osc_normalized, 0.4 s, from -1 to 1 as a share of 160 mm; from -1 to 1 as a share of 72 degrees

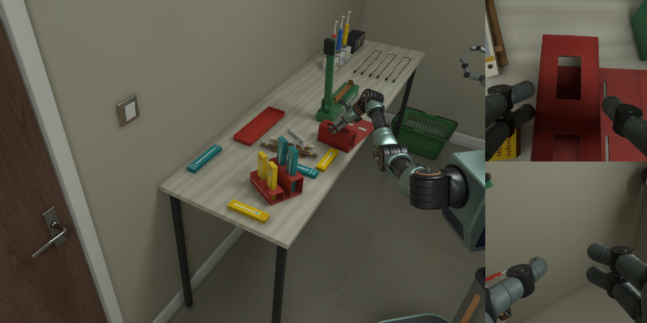R 556 -146 499, 84 42 36, -20 -38 90, 35, tips 0 -25 145, 12 27 146, -12 26 146. L 783 215 93, 45 36 -82, 63 -78 1, 60, tips 0 41 145, 12 -35 146, -12 -36 146. Base. Camera -714 908 1130, 78 -14 -61, -18 -98 0

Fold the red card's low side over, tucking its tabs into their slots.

[0.329, -0.475, -0.279, 0.143, -0.011, -0.267, 0.41, 0.000, -0.025, 0.007, 0.000, 0.013, 0.007, 0.000, 0.019, 0.007, 0.087, -0.160, 0.266, -0.007, -0.018, -0.151, -0.80, 0.000, 0.141, 0.001, 0.000, -0.159, 0.001, 0.000, -0.160, 0.002, 0.000, 0.000, 0.000]
